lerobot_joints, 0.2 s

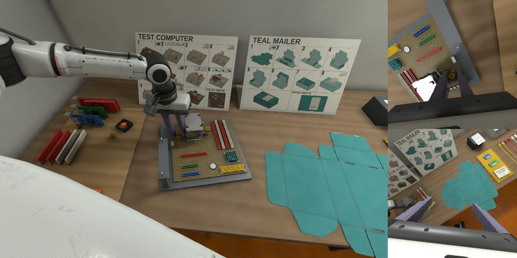R joints 120 57 -69 126 -72 107 -85, 369 -219 389, 42 3 -91, -34 -92 -19, 128. L joints 91 53 -106 102 88 -68 -118, 471 240 52, 6 -10 -99, -21 97 -12, 30. Torso joints 386. Base. Camera 140 31 530, 59 26 -77, 40 -92 0
{"right_j1.pos": 119.6, "right_j2.pos": 56.5, "right_j3.pos": -68.8, "right_j4.pos": 125.7, "right_j5.pos": -72.2, "right_j6.pos": 107.1, "right_j7.pos": -84.6, "right_grip.pos": 100, "left_j1.pos": 90.7, "left_j2.pos": 52.6, "left_j3.pos": -105.9, "left_j4.pos": 102.3, "left_j5.pos": 88.3, "left_j6.pos": -68.1, "left_j7.pos": -117.9, "left_grip.pos": 23, "t1.pos": 385.7, "forward.pos": 0.0, "left.pos": 0.0, "turn_left.pos": 0.0}

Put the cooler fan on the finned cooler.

{"right_j1.pos": 119.5, "right_j2.pos": 56.5, "right_j3.pos": -68.8, "right_j4.pos": 125.8, "right_j5.pos": -72.3, "right_j6.pos": 107.0, "right_j7.pos": -84.5, "right_grip.pos": 100, "left_j1.pos": 93.7, "left_j2.pos": 53.6, "left_j3.pos": -106.2, "left_j4.pos": 103.5, "left_j5.pos": 90.2, "left_j6.pos": -69.6, "left_j7.pos": -118.1, "left_grip.pos": 27, "t1.pos": 386.4, "forward.pos": 0.0, "left.pos": 0.0, "turn_left.pos": 0.0}
